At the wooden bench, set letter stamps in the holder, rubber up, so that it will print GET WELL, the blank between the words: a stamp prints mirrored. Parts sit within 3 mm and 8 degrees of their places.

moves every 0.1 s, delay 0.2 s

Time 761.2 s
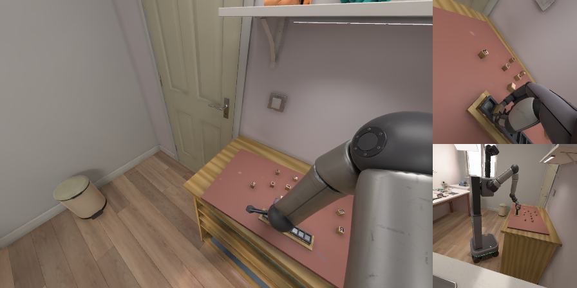C540 R551647318500600500557500582007t512525604i513551604m506538555r490551602e552531285 E500540

hold
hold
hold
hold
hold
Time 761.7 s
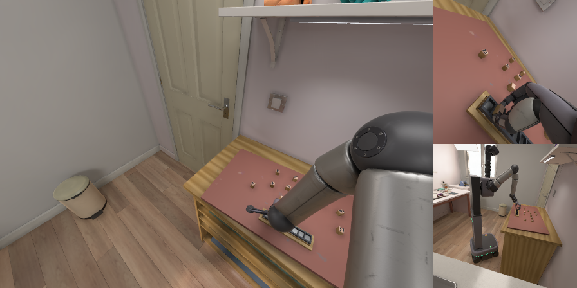C540 R551647318500600500557500582007t512525604i513551604m506538555r490551602e552531285 E500540

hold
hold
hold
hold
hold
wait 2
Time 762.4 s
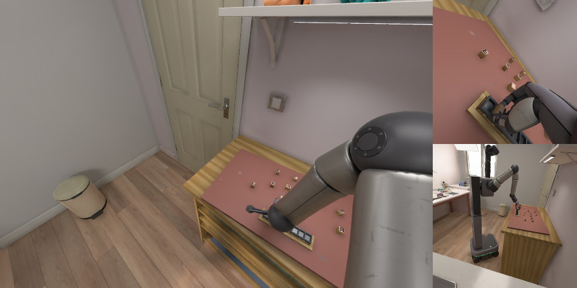C540 R551647318500600500557500582007t512525604i513551604m506538555r490551602e552531285 E500540

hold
R499501500502501502500
R500501500503501504500
R501501499505500507500
R502501499507500510500
R502501499509500512500
R502501499510500514500
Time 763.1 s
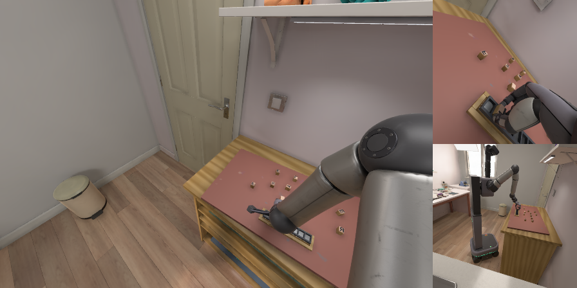C540 R551647318496600503558500582007t512525604i513551604m506538555r490551602e556532284 E500540

R502501499510500514500
R501501499509500513500
R501501499508500511500
R500501500506500508500r499504502
R500501500504500505500r498508504
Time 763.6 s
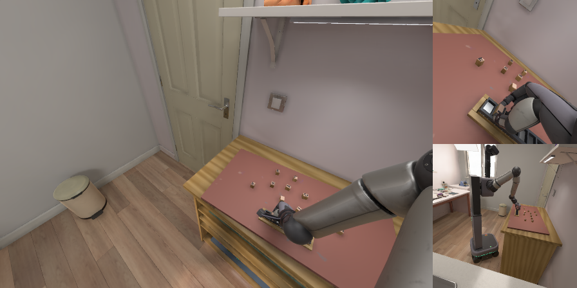C540 R551647318478596516558500582006t512526603i513552605m506538555r490547600e574537278 E500540

R500501501
Rr500506502
Rr500510502
Rt503525488r500514503
Rr500516504
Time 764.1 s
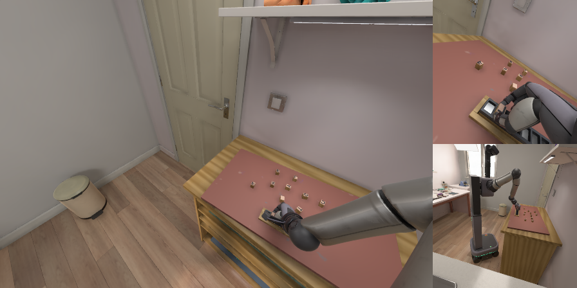C540 R551647318472594521558499581006t512527603i513553605m506538555r490546601e580540274 E500540

Rr499518504
Rt503524489r498518504
hold
Rr498504502
Rr498505503
hold
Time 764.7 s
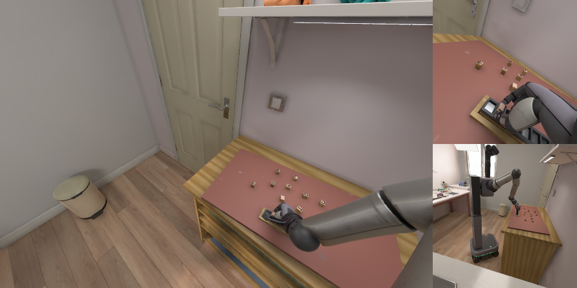C540 R551647318471593521559499581005t512529602i513556605m506538555r490549601e581541274 E500540

Rr499508504
Rr499512504
Ri504479492r500515504
Rr500505500
Rt503522490r500506499
Rt502520491i502476491r499507499
Rt500519491
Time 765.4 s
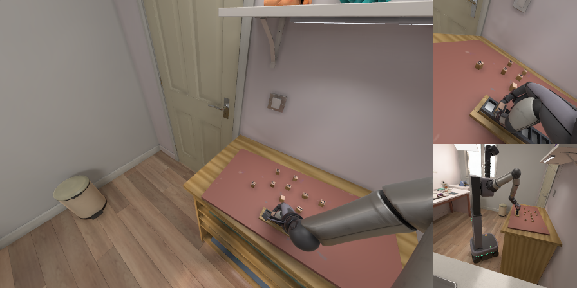C540 R551647318472594521558499581004t513531602i515557606m506538555r490549602e580540274 E500540

Rr499505502
Rt500521490i496483495r499502503
hold
Rr500501503
Rt501519491i498481494r500503503
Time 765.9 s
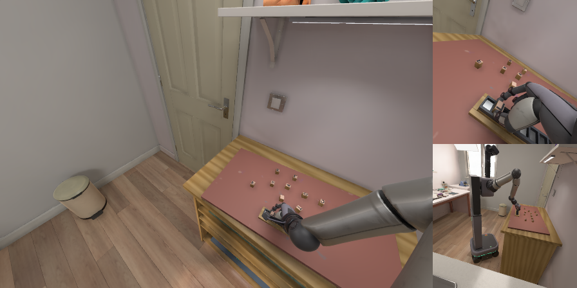C540 R551647318472594521559500581004t514530602i521556606m506538555r490549600e580541274 E500540

R499501501500499501500t501516493r500501501
Rt501517492i499479495r500500499
R499502501t501516492i499479495
R500502501502499502500t501510496i499479495
R500503501504500505500
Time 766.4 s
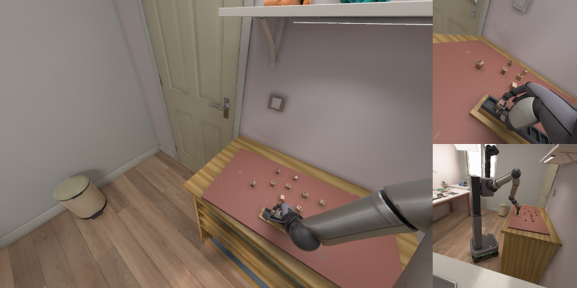C540 R551646318471593521558500581001t514536600i517562607m506538555r489551603e581540274 E500540

R500503500506500509500i500479495
R500503499508500511500i500480495
R500503498509500513500
R500503498509500513500
R500503498508500512500i499481495
